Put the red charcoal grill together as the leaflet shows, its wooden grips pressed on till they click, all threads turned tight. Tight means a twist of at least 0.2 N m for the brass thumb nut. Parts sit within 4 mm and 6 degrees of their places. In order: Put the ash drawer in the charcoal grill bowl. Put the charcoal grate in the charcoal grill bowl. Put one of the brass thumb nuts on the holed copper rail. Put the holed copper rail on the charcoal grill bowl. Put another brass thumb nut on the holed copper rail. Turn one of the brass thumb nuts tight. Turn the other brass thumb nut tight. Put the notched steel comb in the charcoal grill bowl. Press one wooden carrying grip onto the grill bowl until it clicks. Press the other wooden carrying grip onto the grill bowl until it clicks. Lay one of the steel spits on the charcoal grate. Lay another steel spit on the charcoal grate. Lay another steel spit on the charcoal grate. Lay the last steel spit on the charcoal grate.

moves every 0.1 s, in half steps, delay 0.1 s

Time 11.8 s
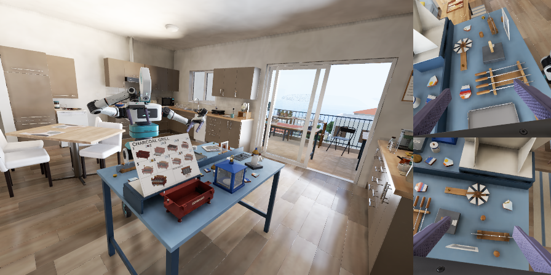C514 R373566581533589470432500426128e287540580 L468593659461570440429517568128e457589748

L512518507504500500500e500492511
L527538514509500499471e501484520
L539558521511498498500e501490515
L548572527514498497460
L551578528516498498467
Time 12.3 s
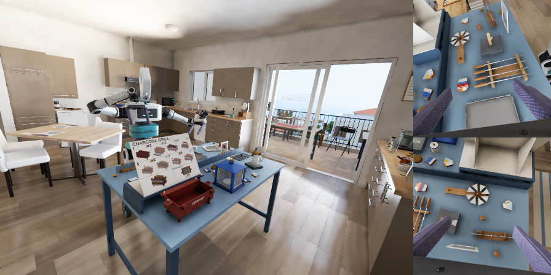C514 R373566581533589469432500426128e287540580 L474601662461573444428514568114e457587751

L551576528516498498470
L551576530517498496500
L552576531517498496482
L551576528517498496500
L548572527517498496492
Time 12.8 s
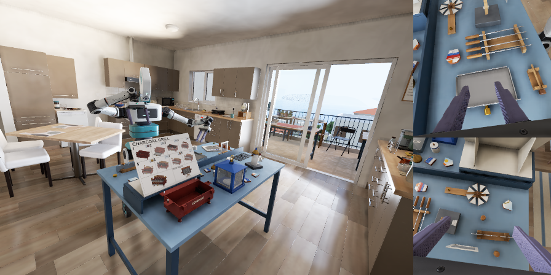C514 R373566581533589469432500426128e287540580 L490624671464582456427504569044e458587747

L539556521512498496500
L527536514508498497500
L514518508
hold
hold
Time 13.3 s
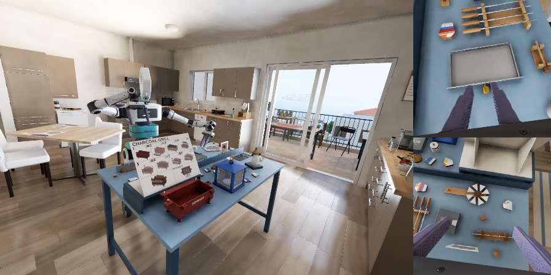C514 R373566581533589469432500426128e287540580 L497635676466586463427500568036e459587743

hold
L497528501
L495556502
L491574501502500501500
L488578498
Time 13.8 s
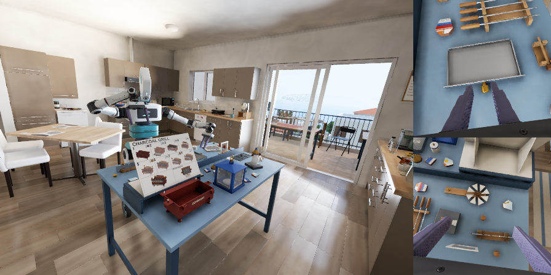C514 R373566581533589469432500426128e287540580 L496643676466587463427500568036e457591743

L486562491
L488540487
L492520493
hold
hold
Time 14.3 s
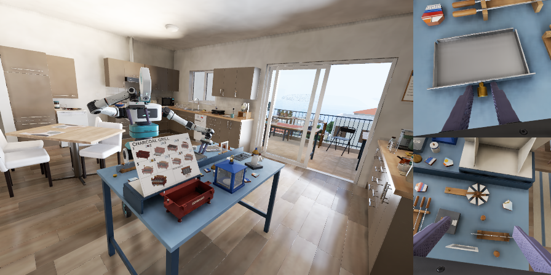C514 R373566581533589470432500426128e287540580 L493656674466587464427500568036e456594742

hold
hold
hold
L500500500500500500464
hold
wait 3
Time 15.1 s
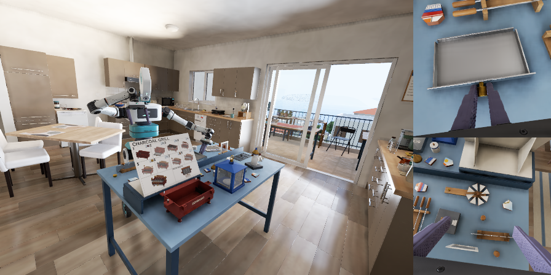C514 R373566581533589469432500426128e287540580 L494656674466587464427500568019e456594743

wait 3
L500474500
L501444498
L497416492497496501500e506482511
L488400487497492501500e506482513
L476402474499486502500
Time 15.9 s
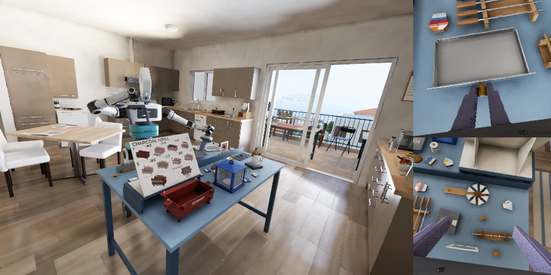C514 R373566581533589469432500426128e287540580 L493645673467587463426500567019e457592744

L462410460499480502500
L455416451499476502500
L453418448497474501500
L454418446497474501500
L453418448499474504500
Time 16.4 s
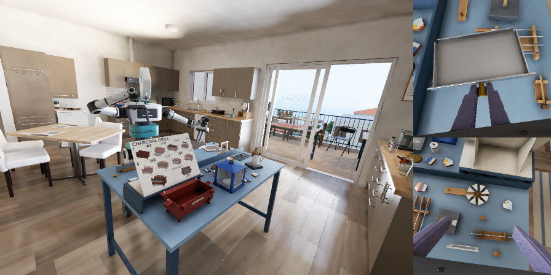C514 R373566581533589469432500426128e287540580 L483620662476587458414501551019e458588747

L453418448499474504500
L454418446497474501500
L455418449497474501500e515474461
L453418448497474501500e516464459
L453418448497474501500e515454454
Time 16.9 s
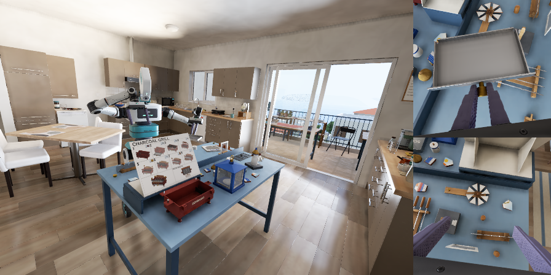C514 R373566581533589469432500426128e287540580 L471598648487587453404501527019e461583738

L453418448497474501500e514442452
L455418451497474501500e510440450
L455418451497474501500e507426449
L455418451497474501500e501420447
Re497498501 L455416451497474501500e493416446
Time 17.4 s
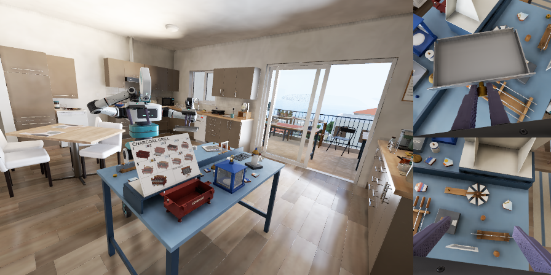C514 R373566581533589469432500426128e287540580 L457573632501587451400501499019e464561720

L455416449497474501500e486408447
L455416451497474501500e477406448
L455416451497476501500e467404451
L456422453496476499500e461408457
L465436463496480499500e463426469
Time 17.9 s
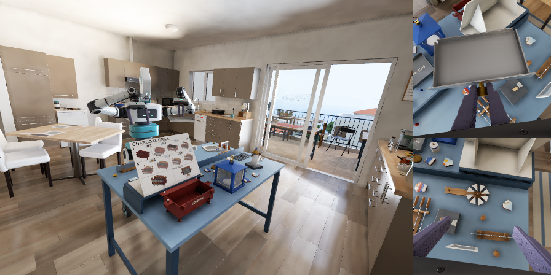C514 R373566581533589469432500426128e287540580 L445553620511587453403500477019e459540707

L476454474496486499500e471452476
L488476487497494501500e484480485
Le496496499
hold
L502498501498500499500
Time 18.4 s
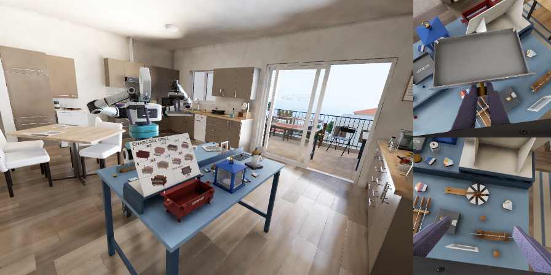C514 R373566581533589469432500426128e287540580 L440542613517587454406500466019e452528701

L500498500 B499500501
B494500507
B484500517
B473499530
L499496508 B463498542
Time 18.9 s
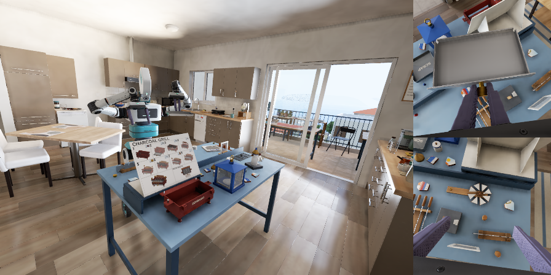C514 R375567586534589471435500424128e289540583 L440543620518587454407500462019e448528712

R500498504 B454498552
B446498561
L499496504 B441497567
B437496571
R497498501 B436495573
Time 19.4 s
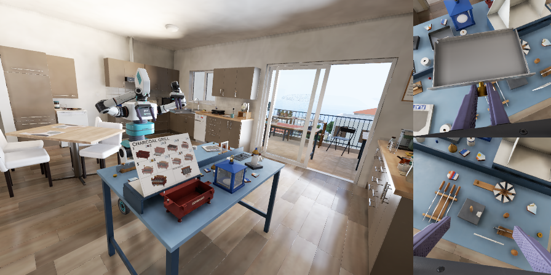C514 R380566615539589478451500413128e296540593 L437543662527587458417500445019e428528750

B436495573
B438495571
B442496567
B448497560
B455498551
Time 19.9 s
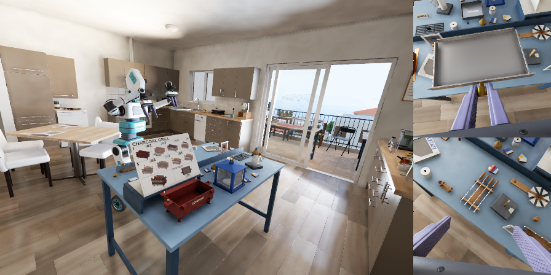C514 R375566658544589491480500402128e302540613 L415542720538587468437500423019e378528804

R501502496 B464499541
L501500496 B475499529
R501502496 B485499517
R502502494 L505502493 B496500507
R501502496 B505501505
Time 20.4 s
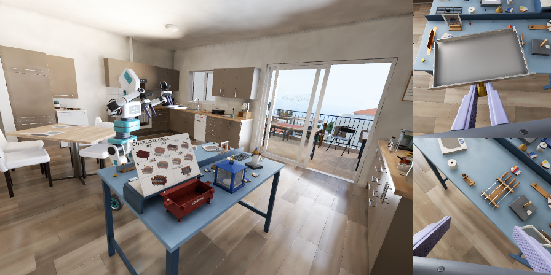C514 R369566674545589496491500400128e302540620 L402542740542587473446500416019e359528817

B511500510
B517500518
B523501526
B529501533
R503500503 L503500503 B535501539
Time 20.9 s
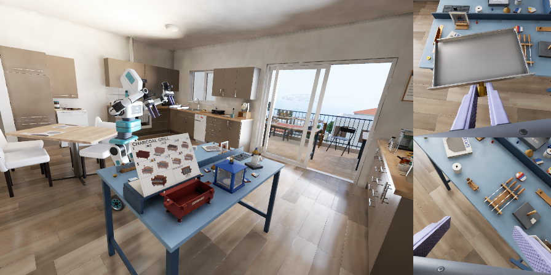C514 R380566677545589499497500400128e316540620 L410542745543587476451500413019e362528820

B541502545
B546502551
L501500503 B550503556
R502502501 B555503561
B559504565
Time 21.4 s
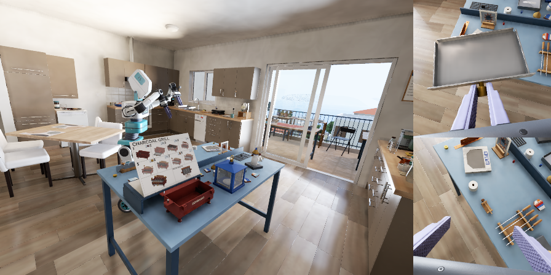C514 R414566697545589507515500401128e362540629 L431542769547587484468500405019e370528834

B562504569
R501500503 B565504572
B567505575
B569505576
B570505577
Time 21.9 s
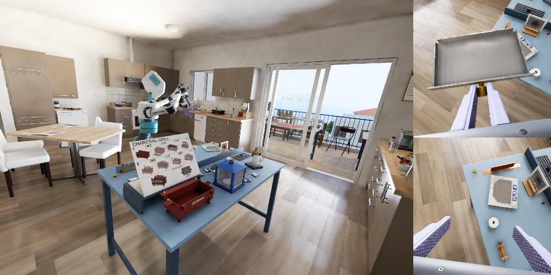C514 R457566736541589519541500409128e425540657 L453542810550587497494500400019e378528856

L499498502 B570505578
B570505579
L497498501501498498500 B570505578
B569505576
B567505574
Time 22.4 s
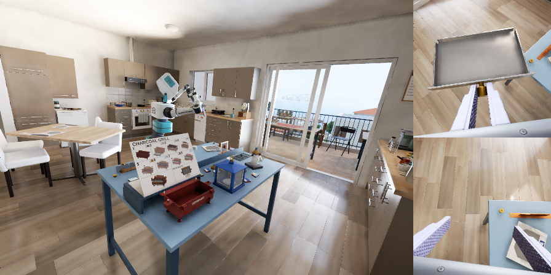C514 R490566792533589530567500425128e483540706 L464542861548587513525500403019e378528883

B565505572
B562504569
B558503565
B554503560
B550503555
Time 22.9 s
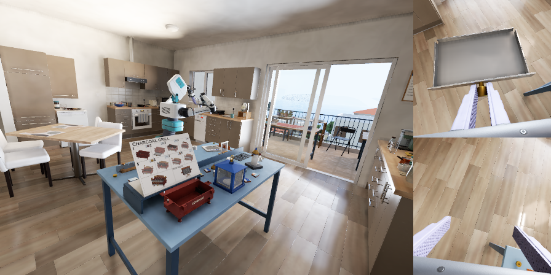C514 R505567849524589538584500446128e521540764 L461543909543587525551500414019e372528906

B545502550
B540501545
B535501538
R500498496 L501498498 B529501532
L501498498 B523501525
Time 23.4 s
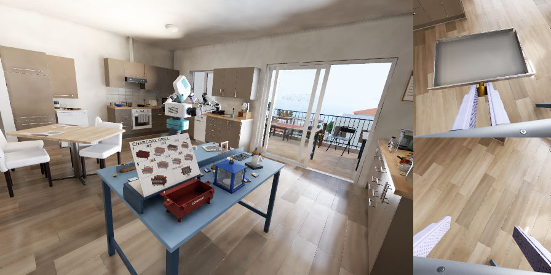C514 R505566891516589542593500464128e539540814 L450542941537587533567500426019e364528922

B516500518
R501498496 L501496496 B510500511
hold
B503500498
B507500492
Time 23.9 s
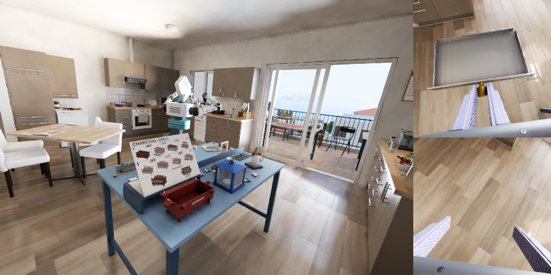C514 R504566902514589543595500469128e541540824 L447542949535587535571500429019e362528924

L502500501501502498500 B512500486
B518499480
L502500501500500500500 B523499475
B528499470
B532499465
